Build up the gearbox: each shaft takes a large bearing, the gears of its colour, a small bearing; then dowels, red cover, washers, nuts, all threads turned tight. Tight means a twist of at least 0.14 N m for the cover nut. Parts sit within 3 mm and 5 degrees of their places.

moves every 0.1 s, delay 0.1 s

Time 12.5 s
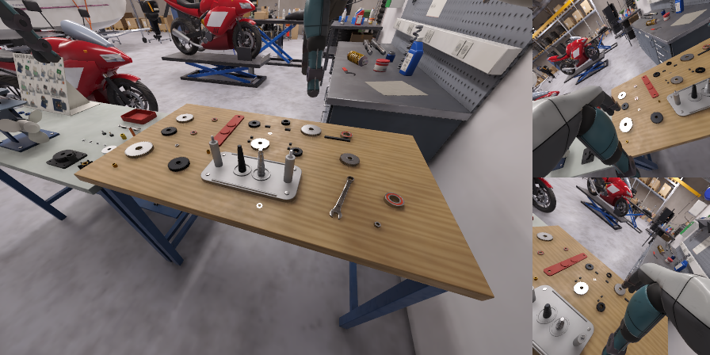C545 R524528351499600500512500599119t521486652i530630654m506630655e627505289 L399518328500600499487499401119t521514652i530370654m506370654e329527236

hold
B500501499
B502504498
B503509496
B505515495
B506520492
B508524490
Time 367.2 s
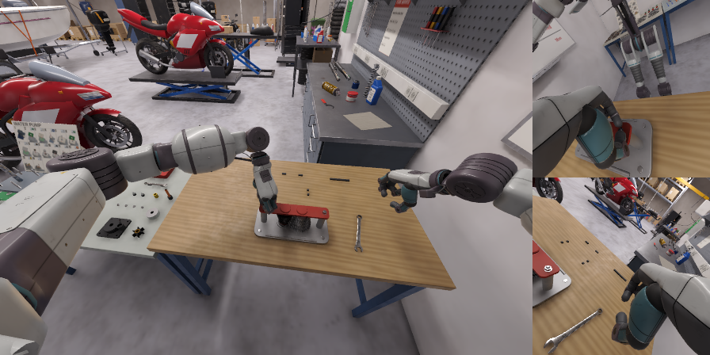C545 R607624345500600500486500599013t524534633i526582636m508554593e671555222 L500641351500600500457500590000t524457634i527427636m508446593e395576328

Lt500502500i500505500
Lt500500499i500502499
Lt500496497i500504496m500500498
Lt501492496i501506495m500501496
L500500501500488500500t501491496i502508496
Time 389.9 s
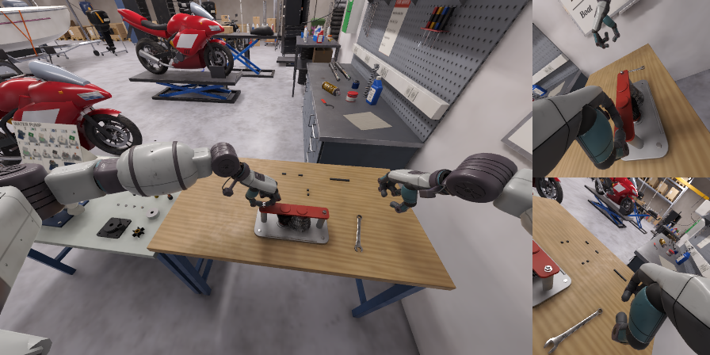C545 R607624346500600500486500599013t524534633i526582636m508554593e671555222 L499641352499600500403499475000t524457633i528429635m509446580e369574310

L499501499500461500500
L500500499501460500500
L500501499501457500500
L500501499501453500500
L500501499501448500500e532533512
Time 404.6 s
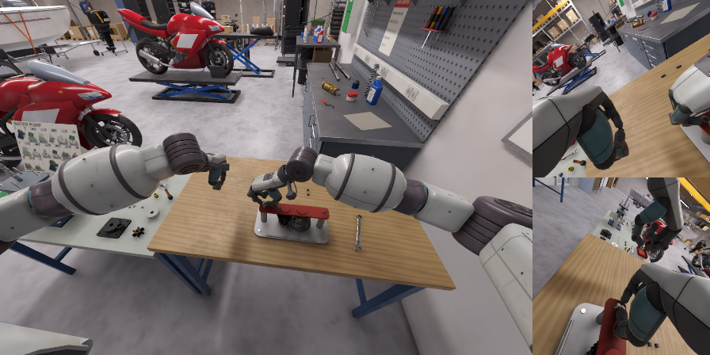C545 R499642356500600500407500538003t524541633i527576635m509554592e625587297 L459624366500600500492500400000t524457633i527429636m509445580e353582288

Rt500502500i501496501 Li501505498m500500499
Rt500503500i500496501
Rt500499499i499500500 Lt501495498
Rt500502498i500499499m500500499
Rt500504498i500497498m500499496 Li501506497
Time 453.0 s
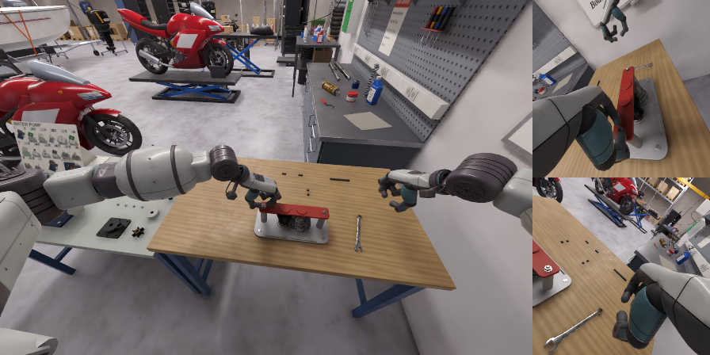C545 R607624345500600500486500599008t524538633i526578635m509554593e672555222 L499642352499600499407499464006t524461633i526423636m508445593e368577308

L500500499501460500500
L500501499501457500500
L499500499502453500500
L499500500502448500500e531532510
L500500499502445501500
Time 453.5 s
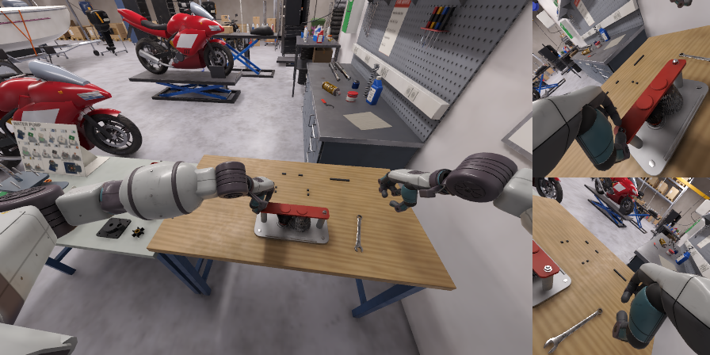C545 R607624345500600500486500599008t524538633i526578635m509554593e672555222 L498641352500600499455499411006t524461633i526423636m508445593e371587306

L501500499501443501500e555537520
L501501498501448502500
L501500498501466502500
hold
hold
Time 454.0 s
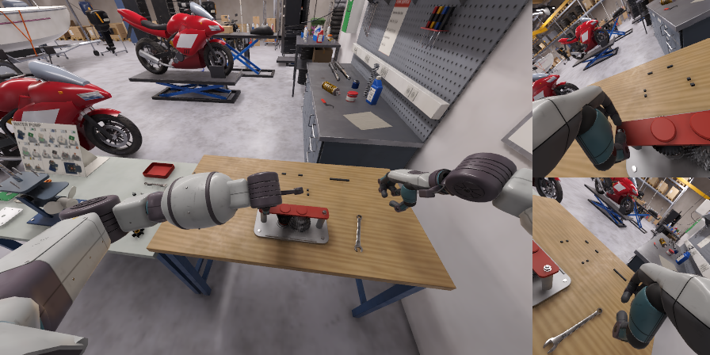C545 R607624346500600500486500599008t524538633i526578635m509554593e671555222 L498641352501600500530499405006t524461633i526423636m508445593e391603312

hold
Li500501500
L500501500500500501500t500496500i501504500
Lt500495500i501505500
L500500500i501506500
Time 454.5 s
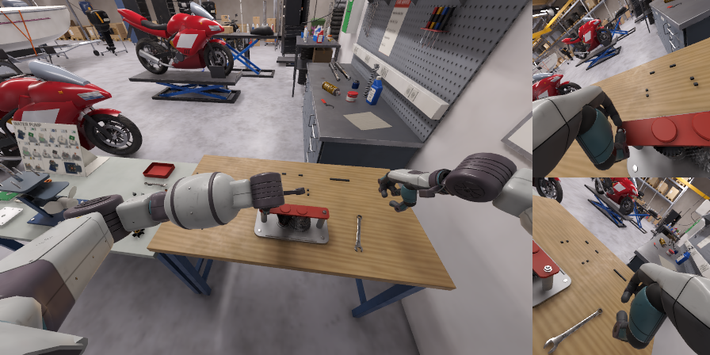C545 R607624346500600500486500599008t524538633i526578635m509554593e671555222 L498642352499600500531500405003t524458633i527425636m508445593e393604313

Lt500501500i500505500
Li500505500
Lt500499499i500502499
Lt501496498i501503498m500500498
Lm501500496
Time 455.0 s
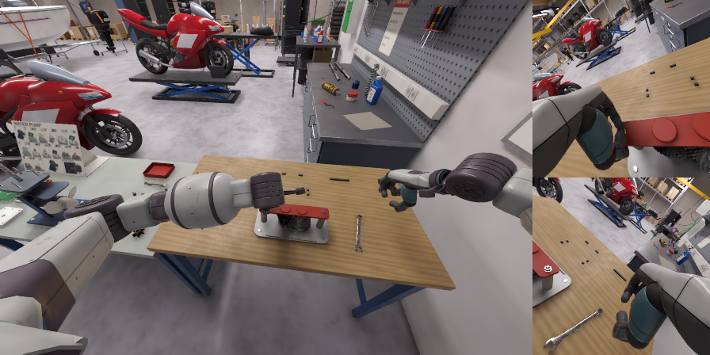C545 R607624346500600500486500599008t524538633i526578635m509554593e672555222 L498641352499600500531500405000t524458633i527431636m508445593e393604313

L500501500500513500500t501494498i501504498e485489498
L501501502500535500500i501505498m500500496
L500501502499551500500t501494498i501506497m500500496
L500501502499557500500t501493497m500500496e447462481
L500501501499555499500
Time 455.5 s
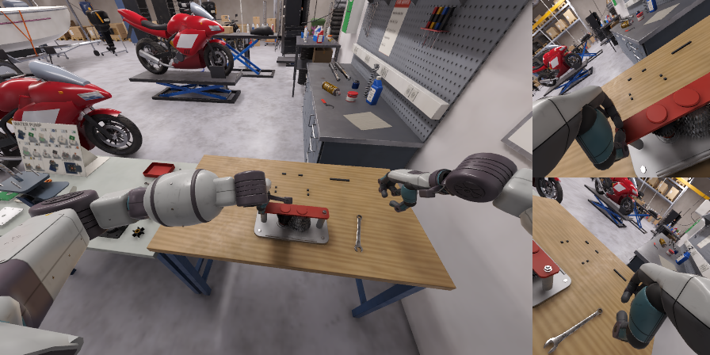C545 R607624346500600500486500599008t524538633i526578635m509554593e671555223 L499642352498600500483499401000t524458633i528430636m509445586e382596311

L500501501500552498500t501492497i501507497m500500497
L500501501499548498500e474469492
L500501500499543499500t501491496i501508496m500500497
L500501501499540499500
L500501501499538498500m500499497e498478508
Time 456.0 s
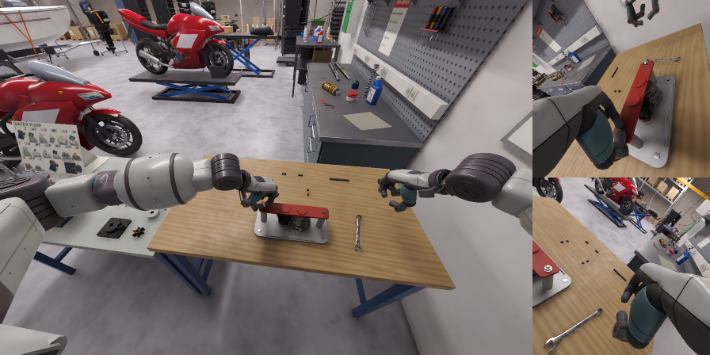C545 R607625346500600500486500599008t524538633i526578635m509554593e671555223 L499642352498600500415498447000t524457633i527430636m509445582e368580307

L500500501499537499500
L500500501500537499500
L500501501500538500500e515495515
L500501500499540500500
L500501500499542501500e527509519
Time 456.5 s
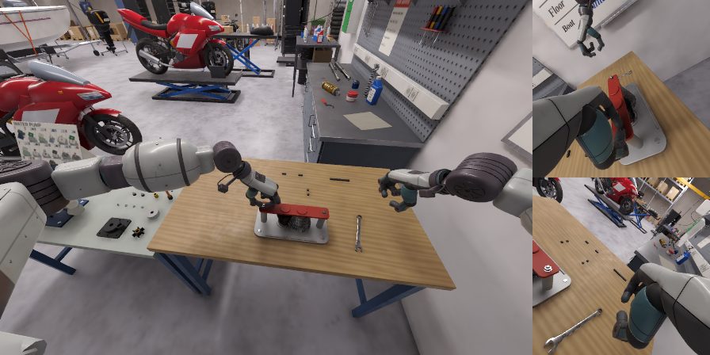C545 R607624346500600500486500599008t524538633i526578635m509554593e671555223 L499642352499600501400499509000t524457633i527429636m509444579e371573312

L500501500499546501500
L500501499499551501500
L500501499499556501500e547502530
L500501499499557501500
L500500499499546501500
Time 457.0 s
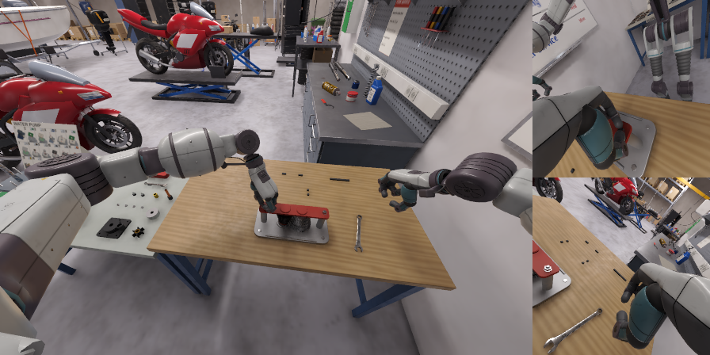C545 R607624346500600500486500599008t524538633i526578635m509554593e671555222 L499642351500600500441500581000t523457633i527429636m509444579e387577323

L500500499500525501500
hold
hold
hold
Lt502493497i501507497
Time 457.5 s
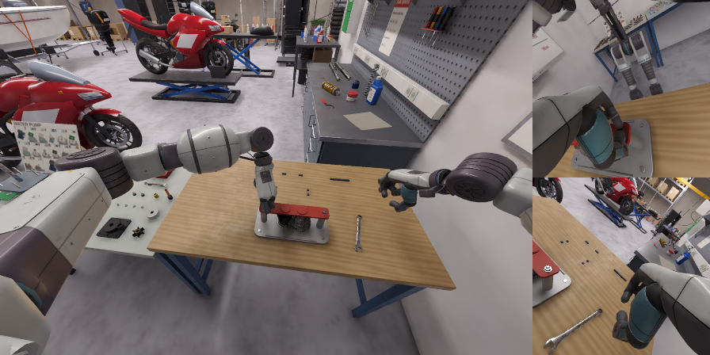C545 R607624346500600500486500599008t524538633i526578635m509554593e672555222 L500642351500600500469500595000t523457634i527430636m509444579e398577329

Lt501498499i501502499
Lt500501500i500499500
hold
Lt500501500
Lt500502500i499497500m500501502
Lt500504500i499494500m500501507
Lt501502500m500502509
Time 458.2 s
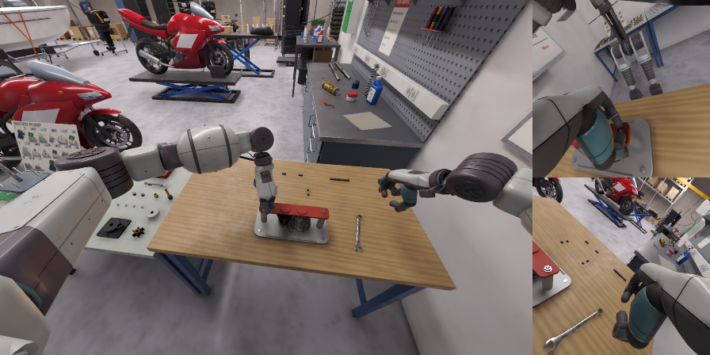C545 R607624346500600500486500599008t524538633i526578635m509554593e671555222 L499642351500600500469500595003t523459634i527427636m509445581e398577329

Lm500501509
Lm500500506
L500500500500497500500m500499504
L500501501500478500500e482499491
L500501502500458500500
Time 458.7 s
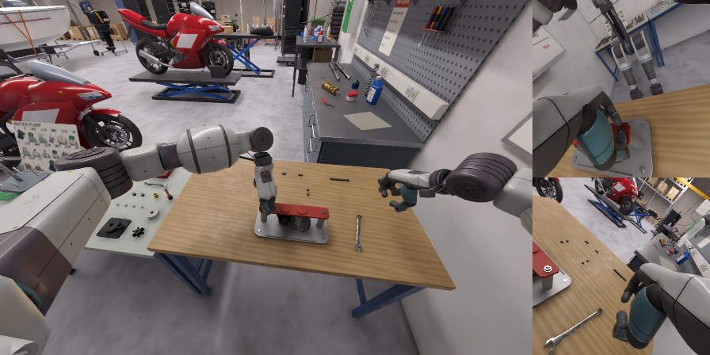C545 R607624346500600500486500599008t524538633i526578635m509554593e671555222 L500642351499600500466499594006t524461634i526423636m509446592e398577329

L498500502500446500500e453499473
L498500501500444499500
L498499501501447498500
L499499501501451498500e461494473
L500499500501455498500
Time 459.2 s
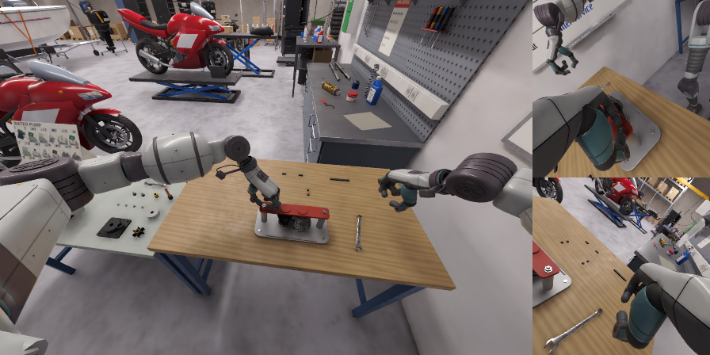C545 R607624346500600500486500599008t524538633i526578635m509554593e672555222 L499642352497600500406498533006t524461634i526423636m509445592e379576318

L500499500501459498500e475500479
L499500499501461498500
L499500500501462498500
L499500500502462499500
L500501500502462499500
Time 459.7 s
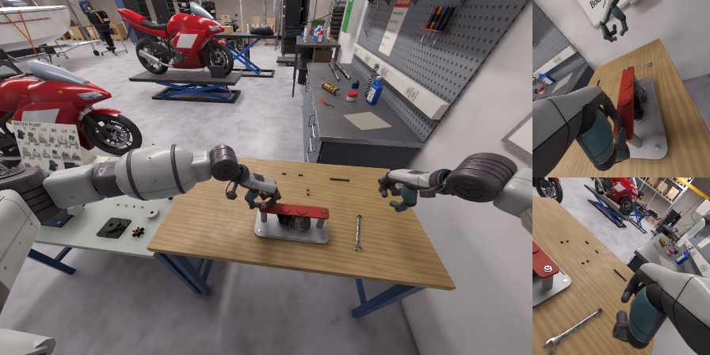C545 R607624346500600500486500599008t524538633i526578635m509554593e672555222 L499642352499600499409498458006t524461634i526423636m509445592e368577308

L500500500501460500500
L499500500501457500500
L500500499502455500500
L500500499502450500500e530532510
L500500499501446501500
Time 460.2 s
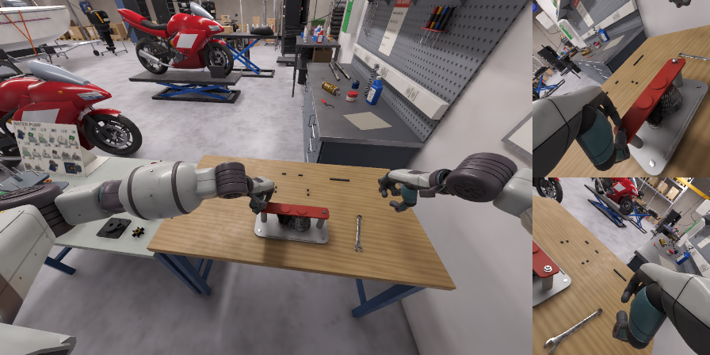C545 R607624345500600500486500599008t524538633i526578635m509554593e672555222 L498642352500600499453499412006t524461634i526423636m509445592e371586306

L500500499501443501500
L500501498501446502500e557536519
L500500498501464502500
L500499500501484503500
hold
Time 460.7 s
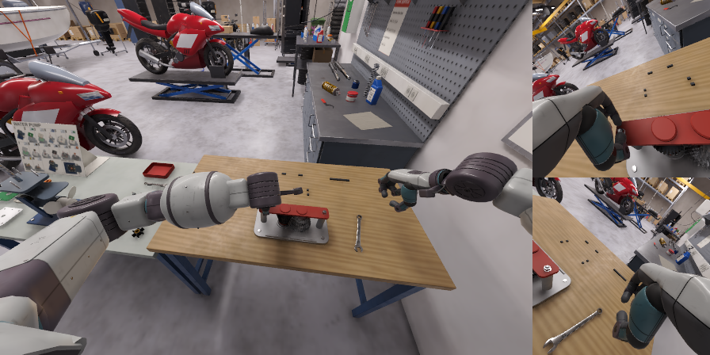C545 R607624346500600500486500599008t524538633i526578635m509554593e671555222 L497642352501600500530499405006t524461634i526423636m509445592e391602313

hold
hold
L501500500t500496500i501504500
Lt500495500i501506500
Lt500495500
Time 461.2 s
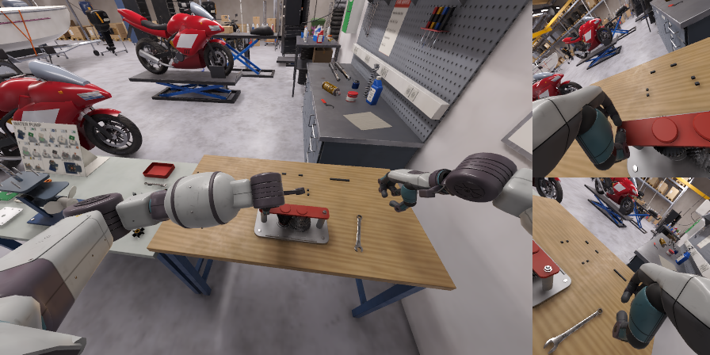C545 R607624346500600500486500599008t524538633i526578635m509554593e671555222 L498642352499600500531500405003t524459634i527425636m509445592e393603314

Lt500501500i500506500
Lt500502499i500506499
Lt500499499i500501499
Lt501495498i501502498m500500498
Lm500500496
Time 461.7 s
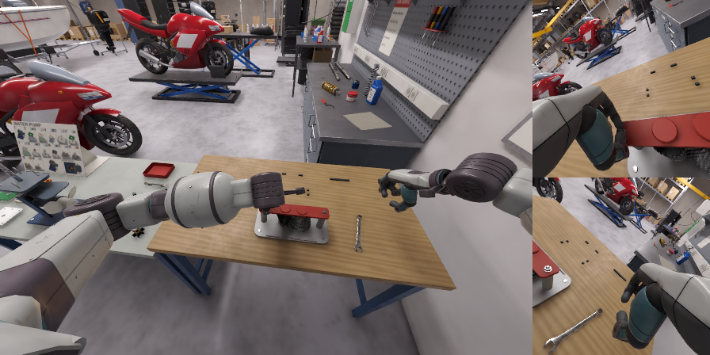C545 R607624346500600500486500599008t524538633i526578635m509554593e672555222 L498642352499600500531500405001t524459633i527431635m509445592e393603314

L500500500500512500500i500503499
L501500501500533500500m500500497
L501500502500550500500t501495498i501504498m500500497e449466485
L501500501500556499500i501505498m500500497
L501500501499555499500
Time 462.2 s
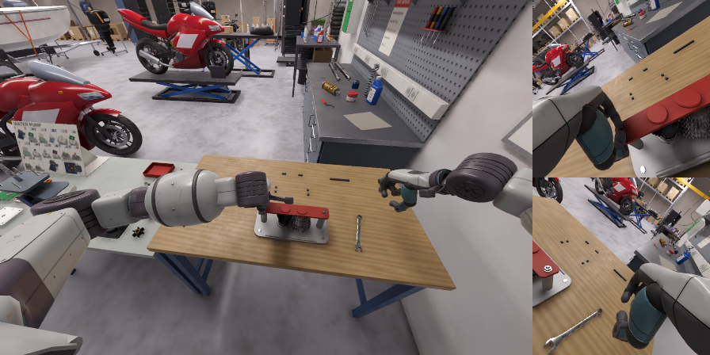C545 R607624346500600500486500599008t524538633i526578635m509554593e672555222 L498642352498600500485500401000t524458633i527430635m509445587e383596311

L501500501499552499500t501493497i501506497m500500497e464465486
L501500500499549498500
L501500500499544498500t501492497i501507497m500500497
L501500500499540498500
L501500500499538499500t501491496i501508496m500499497e499478509
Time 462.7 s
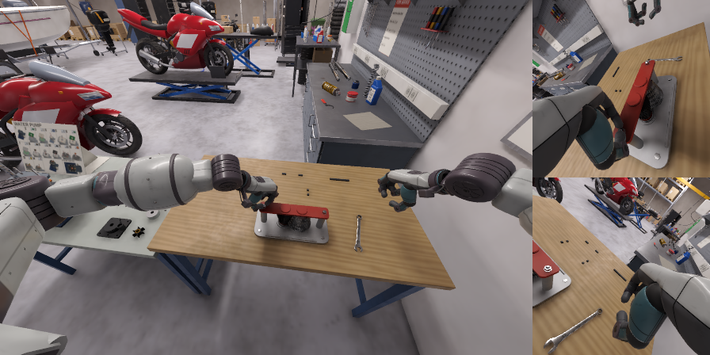C545 R607625346500600500486500599008t524538633i526578635m509554593e671555223 L499642352498600501416499445000t524458634i527430636m509445583e368580307

L501500500499538499500e504478513
L501500500499537500500
L501500500499537500500
L500500500499539500500i502509495m500500499
L500500500499542500500
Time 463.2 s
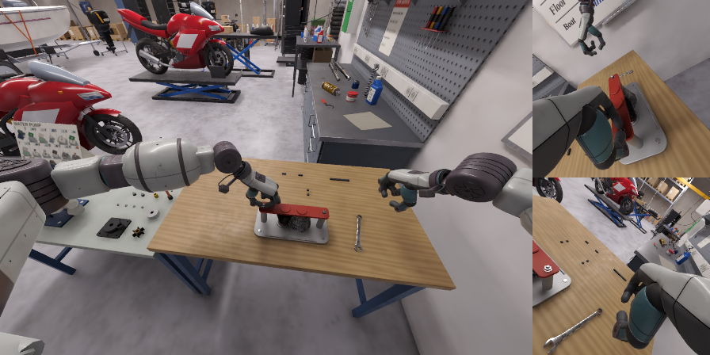C545 R607624346500600500486500599008t524538633i526578635m509554593e671555222 L499642352499600501400499507000t524457634i527430636m509444580e371572312

L500500499499546501500
L501500499499552501500
L501500498499556501500
L500500498499557501500
L500500498499547502500e544497525
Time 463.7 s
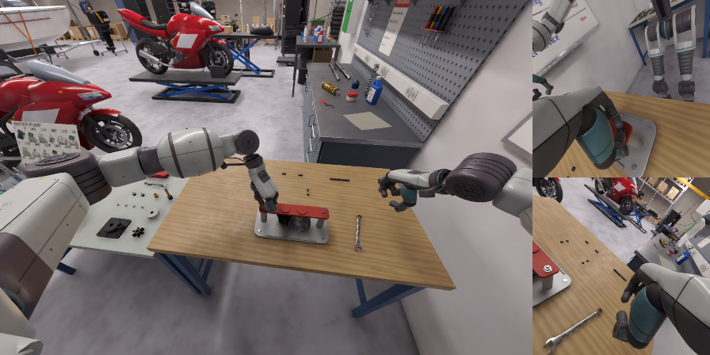C545 R607624346500600500486500599008t524538633i526578635m509554593e671555222 L500642351500600501439500580000t524457634i527430636m509444579e387576323

L500500499499527502500
hold
hold
hold
Lt501493497i501507496m500500499
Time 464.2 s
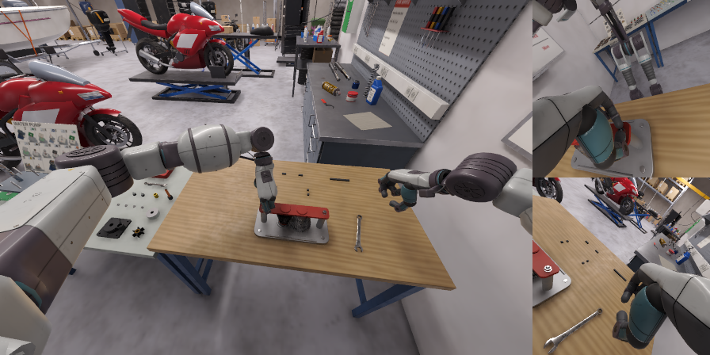C545 R607624346500600500486500599008t524538633i526578635m509554593e672555222 L500642351499600500469500595000t524457634i528430636m509444579e398575329

Lt500497499i500503499m500500499
Lt500501500i500499500m500500501
Lm500500501
Lt500501500
Lt500502500i499496500m500501503
Lt500504500i499494500m500501507
Lt500503500m500500507
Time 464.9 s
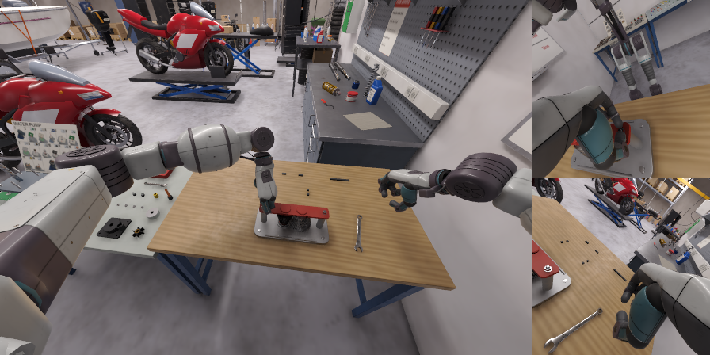C545 R607624346500600500486500599008t524538633i526578635m509554593e671555222 L500642351499600500469500595003t524459634i527427636m509445581e398575329

Lt500501499m500500507
Lm500500506
L500500500500498500500t500499500m500500505
L500500501500481500500i500500499
L500500502501460500500e465502481
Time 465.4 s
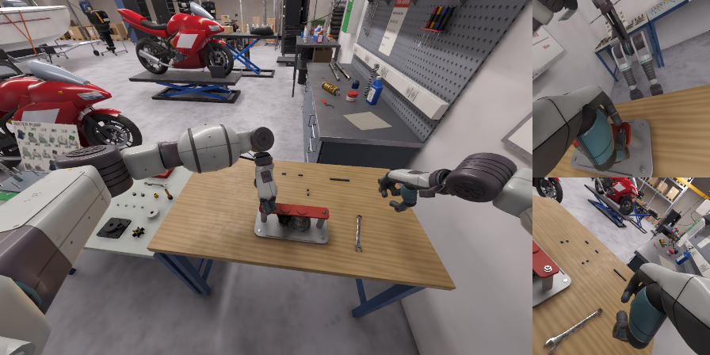C545 R607624346500600500486500599008t524538633i526578635m509554593e671555222 L500642351499600500466500594006t524461633i526423636m509445592e398575329

L498500502501446499500
L498498502501444498500e450497470
L498499501500447498500
L499498502501451498500
L500499501501455498500
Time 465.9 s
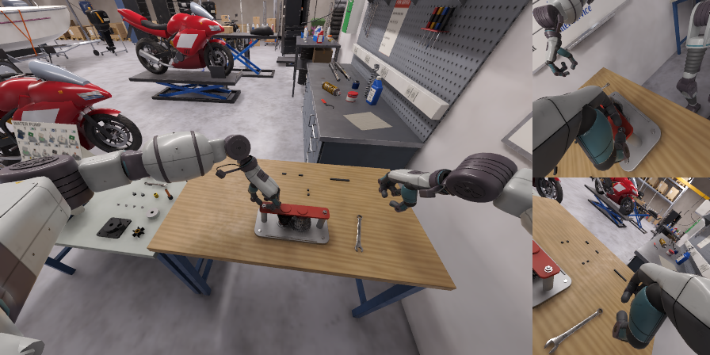C545 R607624346500600500486500599008t524538633i526578635m509554593e672555222 L500642352497600499406498534006t524460633i526423635m509445592e380575318

L500499500501458498500
L499500499501461498500
L498500499501462498500
L499500499501462499500
L500500499501462499500
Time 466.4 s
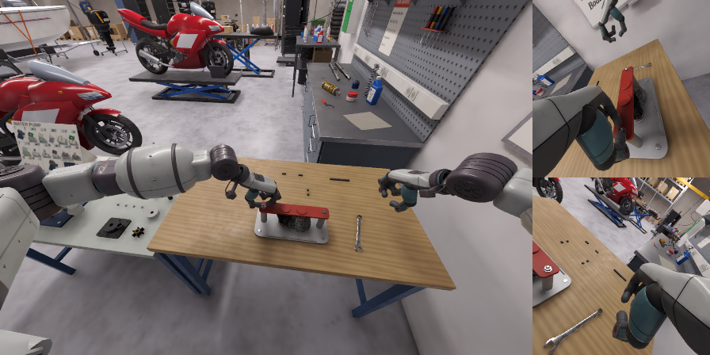C545 R607624345500600500486500599008t524538633i526578635m509554593e672555222 L499642352499600499406498466006t524460633i526423635m509445592e368574309

L500500499502461500500
L499500500502458500500
L500499499502455500500
L500500499501450500500
L500500499501446501500
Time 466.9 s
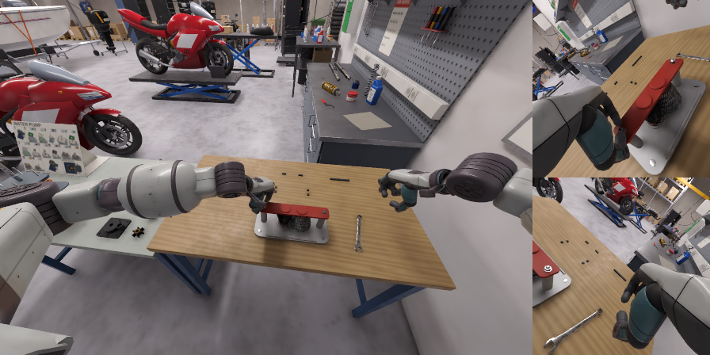C545 R607624345500600500486500599008t524538633i526578635m509554593e672555222 L498642352500600499452499412006t524460633i526423635m509445592e370585307

L500500499501443501500e552537520
L501500498502445502500
L501499498502462502500
L501500498501483503500
hold
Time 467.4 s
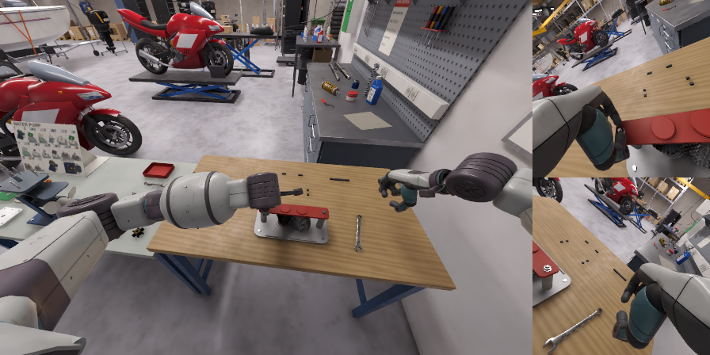C545 R607624345500600500486500599008t524538633i526578635m509554593e671555222 L498642351501600500530500405006t524460633i526423635m509445593e390602313

hold
hold
hold
L500501500500500500500
L500501500
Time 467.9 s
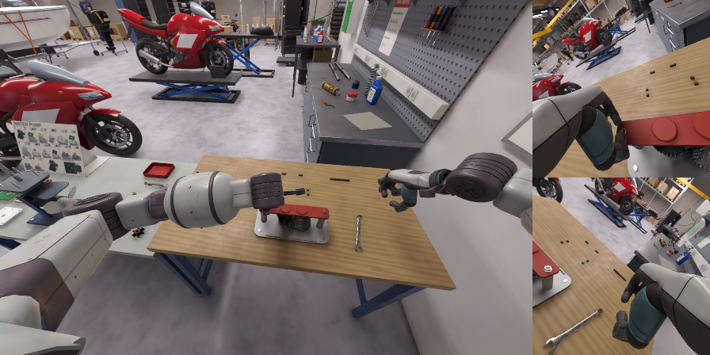C545 R607624345500600500486500599008t524538633i526578635m509554593e671555222 L498642352499600500531501405006t524460633i526423635m509445592e393602314

hold
hold
Lt500497500i500503501
Lt500495500i500505501
hold
